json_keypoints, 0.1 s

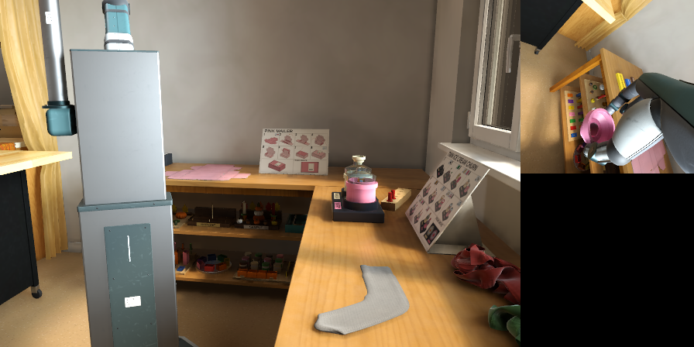R 578 36 1024, 7 -19 -98, 95 32 0, 31, tips 15 15 124, 15 77 125, 6 45 62. Base. Camera -1383 -80 1224, 95 -26 -19, -26 -97 -1
{"arm": {"points": [569.4, 59.5, 1141.8, 553.9, 28.1, 1024.2, 601.8, 44.5, 1024.5], "thumb": [15.2, 15.2, 124.3], "index": [15.0, 77.0, 125.2], "middle": [6.2, 44.6, 62.4]}, "base": [0.0, 0.0, 0.000]}

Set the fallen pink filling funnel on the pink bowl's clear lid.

{"arm": {"points": [570.2, 59.3, 1142.0, 561.6, 30.4, 1024.5, 595.3, 41.9, 1024.6], "thumb": [16.2, 31.6, 122.1], "index": [16.7, 60.4, 122.2], "middle": [6.2, 44.7, 62.3]}, "base": [8.0, -0.1, -0.024]}
